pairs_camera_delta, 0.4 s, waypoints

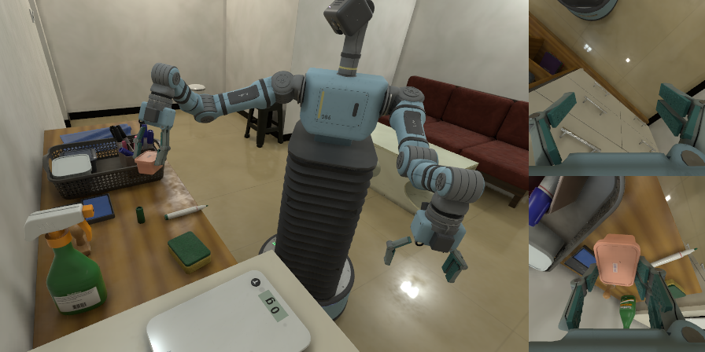R -333 -57 809, -26 96 13, 97 26 -1, 57. L 351 214 648, -8 86 51, 97 18 -15, 120. Camera 1349, 8 -86 -51

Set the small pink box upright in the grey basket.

R: position x=-76 y=-88 z=-28 rotation rx=-5.0 ry=+10.7 rz=+8.3 grip=-3 | L: position x=+0 y=+0 z=+0
